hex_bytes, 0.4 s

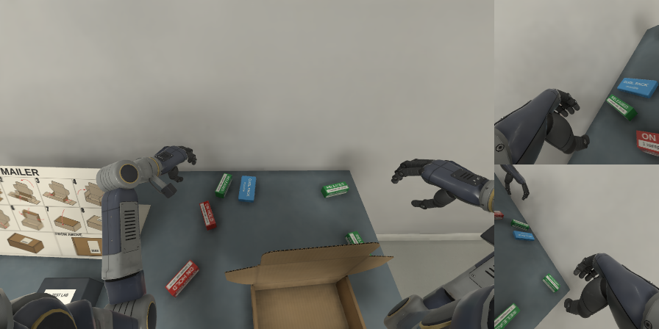R 384 428 276, -8 95 31, -47 -31 83, 50, tips 15 15 124, 21 80 125, 4 81 125, -12 81 122, -28 83 109. L -200 541 430, 8 95 31, -48 31 -82, 52, tips 15 -13 124, 21 -80 125, 4 -80 126, -13 -81 121, -27 -83 109. Base. Head 0 50. Camera 690, 0 77 64, 100 0 0

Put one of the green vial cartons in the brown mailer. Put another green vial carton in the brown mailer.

8FB7209767DB7F23747518008008008008008008007F17F380080080080080080091F72287C841813CDD76F800800800800800800800800800800800800800800800800800800800800
